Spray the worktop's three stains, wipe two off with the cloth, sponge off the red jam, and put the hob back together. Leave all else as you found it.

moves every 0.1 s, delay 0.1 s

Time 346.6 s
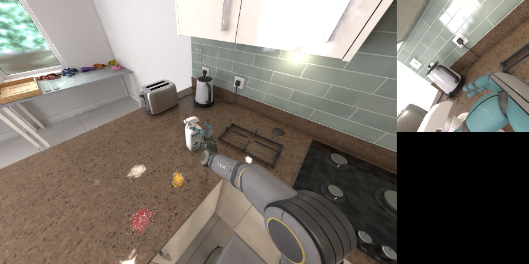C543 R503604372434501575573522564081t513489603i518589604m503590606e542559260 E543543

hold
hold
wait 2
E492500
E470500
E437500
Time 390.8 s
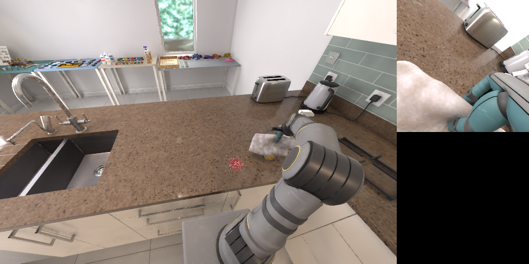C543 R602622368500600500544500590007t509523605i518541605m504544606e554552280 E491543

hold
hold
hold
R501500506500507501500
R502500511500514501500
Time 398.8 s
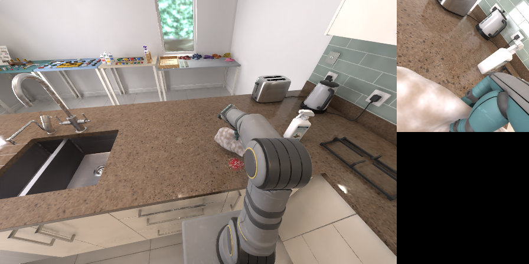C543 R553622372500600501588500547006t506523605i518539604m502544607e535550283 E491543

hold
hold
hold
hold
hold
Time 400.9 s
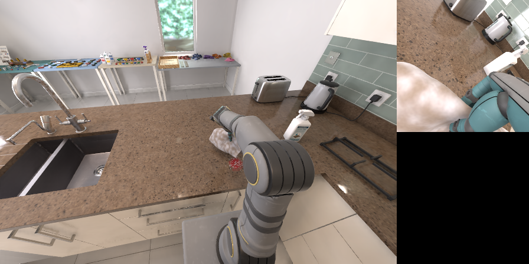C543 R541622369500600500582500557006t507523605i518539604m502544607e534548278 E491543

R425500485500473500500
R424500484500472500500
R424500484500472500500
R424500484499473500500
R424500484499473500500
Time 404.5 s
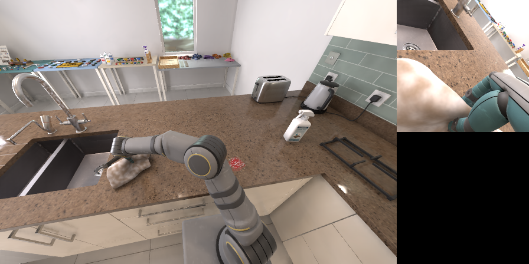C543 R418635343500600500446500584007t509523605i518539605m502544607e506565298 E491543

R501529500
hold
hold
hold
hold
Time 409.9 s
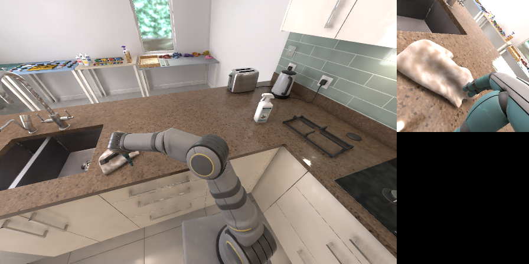C543 R419628343500600500446500584081t513489603i518589604m503590605e508563296 E491543

B468478424
B469479426
B471481431
B475483440
B480486452
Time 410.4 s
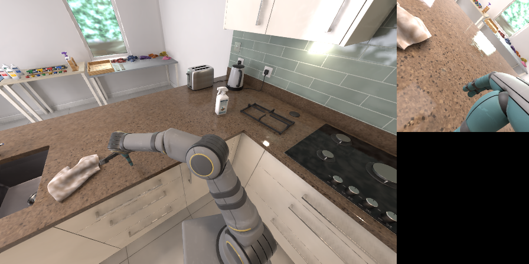C543 R418627343500600500446500584081t513489603i518589604m503590605e507563297 E491543

B486489466
B492494481
B497497490
B498494486
B495487472
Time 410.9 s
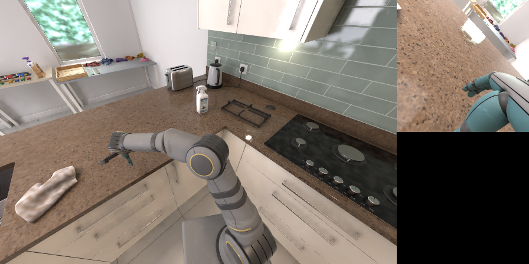C543 R418627343500600500446500584081t513489603i518589604m503590605e507563297 E491543

B491479457
B488473444
R502499500 B485469434
B484466427
B483465424
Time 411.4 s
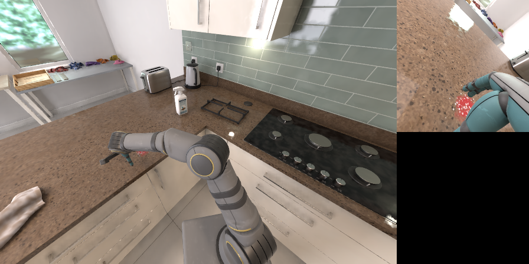C543 R419628343500600500446500584081t513489603i518589604m503590605e508563297 E491543

B483465424
B484467429
B486471437
B489476447
B492482460
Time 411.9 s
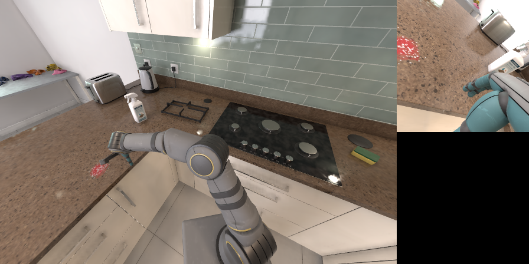C543 R418628343500600499446500584081t513489603i518589604m503590605e507563297 E491543

B495489476
B498495489
B501495489
B502489477
B502481462
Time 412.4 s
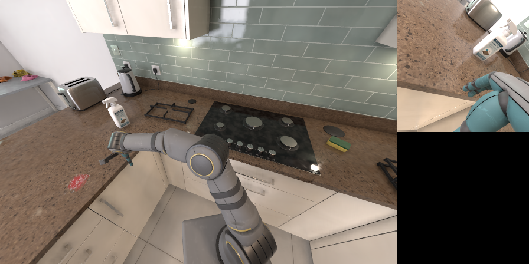C543 R419628343500600500446500584081t513489603i518589604m503590605e509563298 E491543

B502473448
B503468437
B503465429
B503463425
B503462424
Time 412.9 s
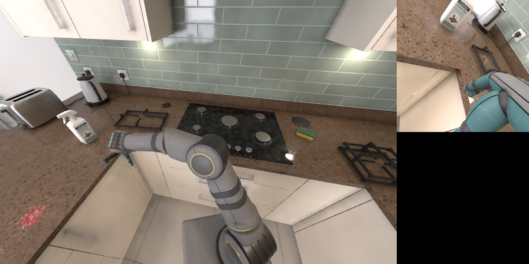C543 R419628343500600500446500584081t513489603i518589604m503590605e508563297 E491543

B503463426
B503466432
B503471441
B503477452
B502483465
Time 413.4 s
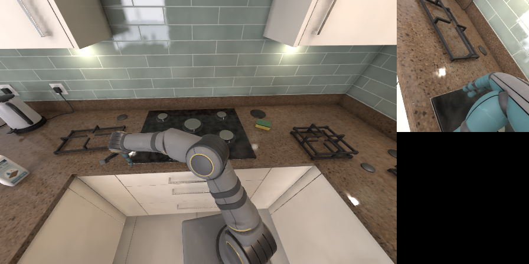C543 R418628343500600499446500584081t513489603i518589604m503590605e509563297 E491543

B501491481
B504497494
B516500500
B533500501
B546500501
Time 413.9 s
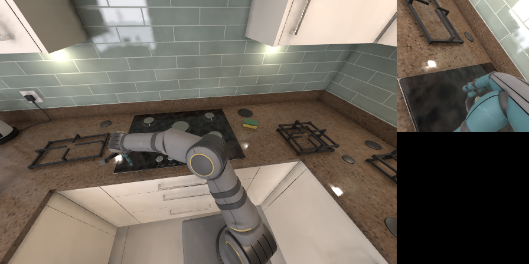C543 R418627344500600500446500584081t513489603i518589604m503590605e507563298 E491543

B550500501
B544500501
B530500500
B513500500
hold
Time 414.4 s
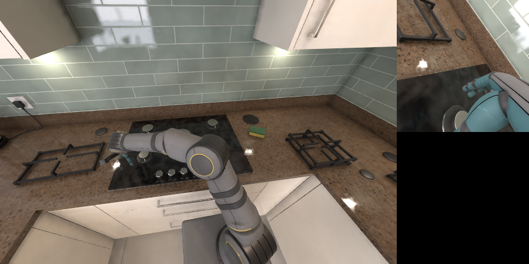C544 R418628343500600499446501584081t513489603i518589604m503590605e508563295 E491543

hold
hold
hold
hold
hold
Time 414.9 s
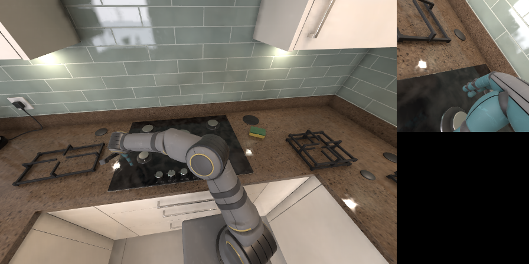C543 R418628343500600500446500584081t513489603i518589604m503590605e507563297 E491543

R516499505500502500500t500504501i500497501m500497500
R533499511500505500500t500508502m500498500
R551499518500508500500t500515503i500493502m500496501
R563498521500509500500t499500500i500498500m500498500
R569499523500510500500
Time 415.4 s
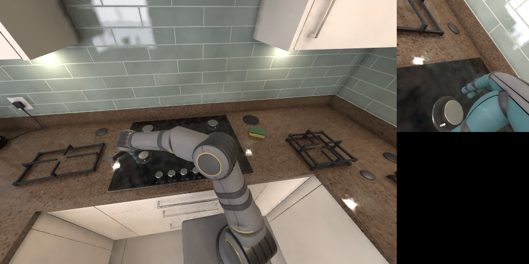C543 R428627347499600500450500587074t513499606i518584606m503586606e512560295 E491543

R573499524500511500500
R574499525500511500500
R574499525500512500500t500499500i500501500
R573499524499511499500
R573499524499511499500
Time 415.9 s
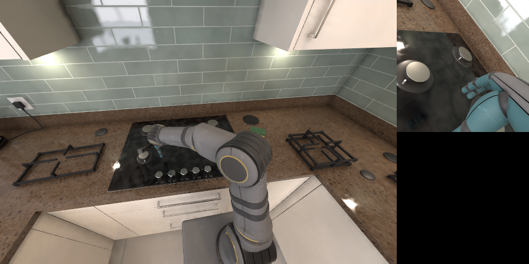C543 R457627357499600500464500593081t512493604i518586605m503586605e526552286 E491543

R573499524500511499500
R574499525500511500500
R573499524500511500500
R573499525500511500500
R573499525500511500500
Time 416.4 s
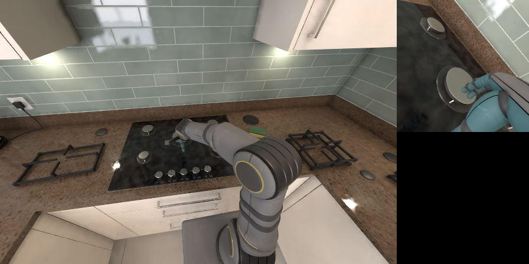C543 R485627366499600500478500598080t512493604i518586605m503586605e532549280 E491543

R573498525500512500500
R574499525500512500500
R573499524500511499500
R574499524500511499500
R573499524500511499500
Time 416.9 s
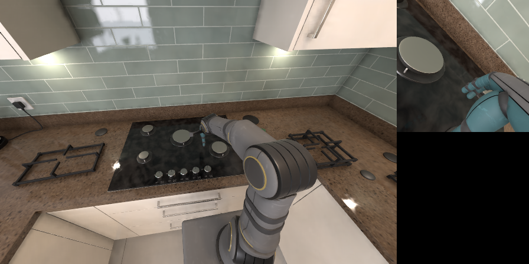C543 R509627375499600500491500600080t512493604i518586605m503586605e535549280 E491543

R573499524500511500500
R573499524500511500500e520506515
R573499525500511500500
R574499525500511500500
R574499525500511500500
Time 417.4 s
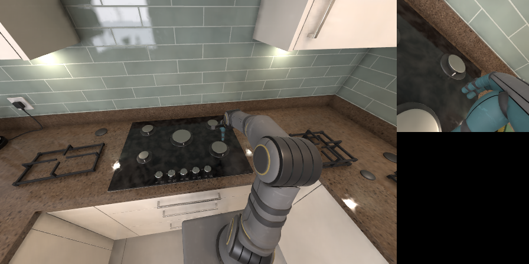C543 R537626384499600499506501600080t512493604i518586605m503586605e541550284 E491543

R573499524500511499500
R573499524500511499500
R573499524501511499500
R573499524501511500500
R573500524501511500500
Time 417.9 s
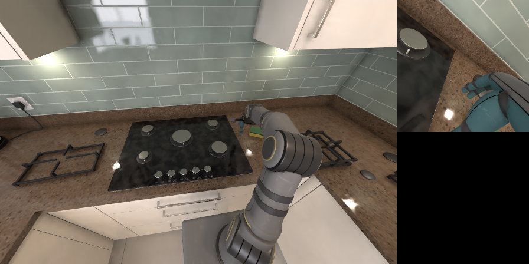C543 R565626394499600499520501598080t512493604i518586605m503586605e550555293 E491543

R573500524500511500500
R571500524500511499500
R564500521500510499500
R553500517501509499500
R536500511
